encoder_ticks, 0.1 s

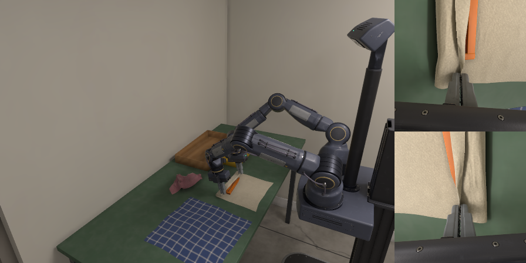R joints -3 71 9 67 -28 63 -61, 532 -92 33, -25 1 -97, 97 -3 -25, 2. L joints 5 70 17 68 -38 66 -63, 538 135 32, -24 0 -97, -97 2 24, 2. Torso joints 583. Base. Camera 7 1233 922, 48 -78 -40, -86 -51 -4
2013,2850,2148,2813,1724,2768,1357,2,2107,2842,2236,2816,1616,2801,1328,2,583,0,0,2048

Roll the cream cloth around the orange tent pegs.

2015,2853,2147,2839,1726,2757,1365,0,2113,2842,2232,2844,1617,2792,1336,0,583,0,0,2048
